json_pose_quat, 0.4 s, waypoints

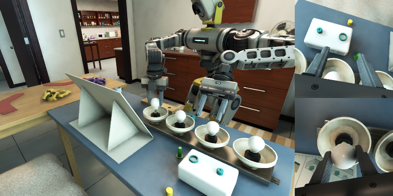R 476 116 126, -1 0 -100, -66 75 1, 43. L 431 385 177, 64 27 -72, 39 -92 0, 53. Base. Camera 823 706 450, -42 -81 -40, -88 48 -4
{"right": {"position": [0.476, 0.116, 0.126], "rotation": [0.002, 0.352, -0.936, -0.003], "gripper": 0.043}, "left": {"position": [0.431, 0.385, 0.177], "rotation": [0.075, -0.909, -0.185, -0.367], "gripper": 0.053}, "base": [0.000, 0.000, 0.000]}

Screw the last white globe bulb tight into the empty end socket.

{"right": {"position": [0.477, 0.116, 0.116], "gripper": 0.038}, "left": {"position": [0.432, 0.385, 0.177]}}
